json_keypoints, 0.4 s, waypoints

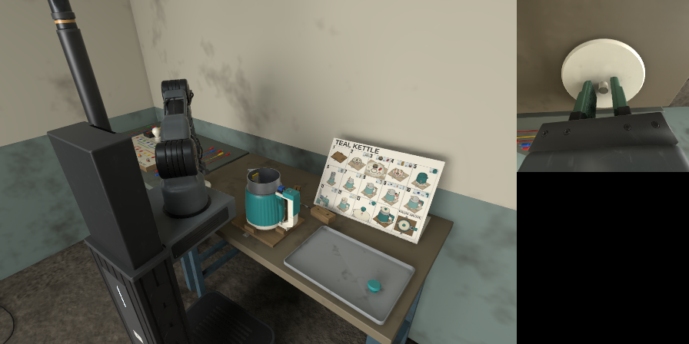R 369 334 33, -1 0 -100, -100 -1 1, 26. Base. Camera -402 -687 736, 68 56 -47, 61 -79 -6
{"arm": {"points": [369.6, 334.2, 153.0, 391.5, 334.7, 32.8, 345.8, 334.1, 33.1]}, "base": [0.0, 0.0, 0.000]}

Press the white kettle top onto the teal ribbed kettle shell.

{"arm": {"points": [368.4, 333.6, 148.2, 377.6, 334.0, 28.1, 357.6, 333.6, 28.2]}, "base": [0.0, 0.0, 0.001]}
